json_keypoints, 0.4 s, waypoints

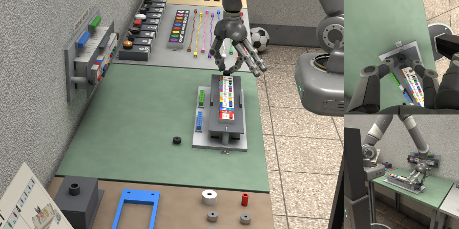R 363 -309 103, 0 0 -100, -90 43 0, 14, tips 0 -20 176, 30 124 157, 0 17 178, -30 125 157. Camera 417 1530 837, 7 -89 -45, -100 -9 4
{"arm": {"points": [363.2, -309.6, 223.4, 378.5, -316.8, 103.4, 347.8, -302.1, 103.4], "thumb": [0.0, -20.0, 176.2], "index": [30.3, 124.4, 157.2], "middle": [0.0, 17.3, 178.0], "ring": [-30.3, 124.8, 156.7]}}

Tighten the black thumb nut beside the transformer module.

{"arm": {"points": [363.1, -310.6, 224.7, 378.1, -303.9, 104.7, 347.6, -318.0, 104.8], "thumb": [0.0, -20.2, 176.3], "index": [30.3, 124.8, 157.4], "middle": [0.0, 17.8, 178.1], "ring": [-30.3, 124.8, 156.6]}}
